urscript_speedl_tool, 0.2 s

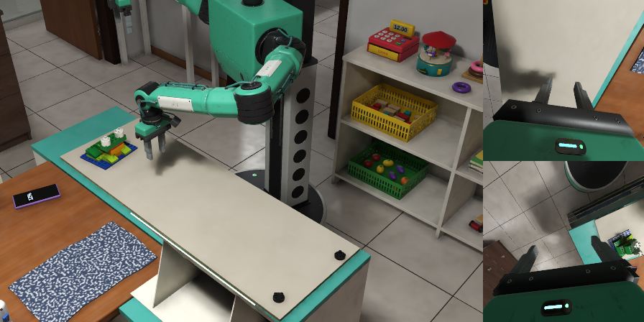R -459 900 2112, 1 100 0, 51 0 -86, 110. L -288 1094 1545, 0 100 -1, -64 -1 -77, 44. Base. Camera 1224, -1 59 81, 100 1 0

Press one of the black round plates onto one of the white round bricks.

speedl(in_tool([0.000, 0.002, -0.001, 0.00, 0.00, 0.00]), a=5) # right
rq_move(0) # right
speedl(in_tool([0.274, -0.037, 0.002, 0.01, 0.00, 0.06]), a=5) # left
rq_move(152) # left
set_base([0.000, 0.000, 0.00])
